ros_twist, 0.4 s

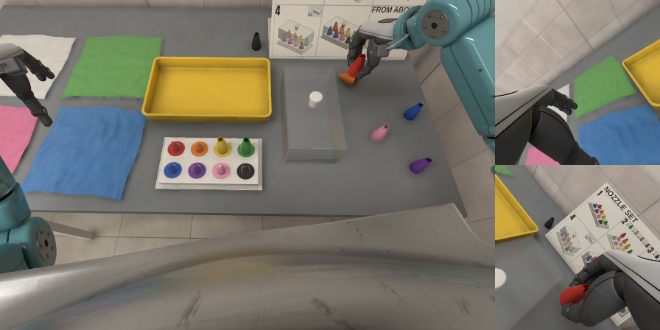R 504 -323 139, 1 0 -100, 100 5 0, 22, tips 15 28 124, 21 66 126, 4 64 125. L 481 330 183, 0 0 -100, -98 -19 0, 96, tips 15 12 123, 21 -106 124, 4 -106 125. Base. Head -9 66. Camera 118 -9 547, 40 -6 -91, -15 -99 0

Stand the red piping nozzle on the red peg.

right_twist: {linear: {x: -0.038, y: 0.202, z: 0.012}, angular: {x: 0.00, y: 0.01, z: 0.36}}
right_gripper: {position: 0.007}
right_thumb: {thumb_x: 0.000, thumb_y: 0.000, thumb_z: 0.000}
right_index: {index_x: 0.000, index_y: 0.000, index_z: 0.000}
right_middle: {middle_x: 0.000, middle_y: 0.000, middle_z: 0.000}
left_twist: {linear: {x: 0.000, y: 0.000, z: 0.000}, angular: {x: 0.00, y: 0.00, z: 0.00}}
left_gripper: {position: 0.096}
left_thumb: {thumb_x: 0.000, thumb_y: 0.000, thumb_z: 0.000}
left_index: {index_x: 0.000, index_y: 0.000, index_z: 0.000}
left_middle: {middle_x: 0.000, middle_y: 0.000, middle_z: 0.000}
cmd_vel: {linear: {x: 0.000, y: 0.000}, angular: {z: 0.000}}
head: {pan: 0.00, tilt: 0.00}
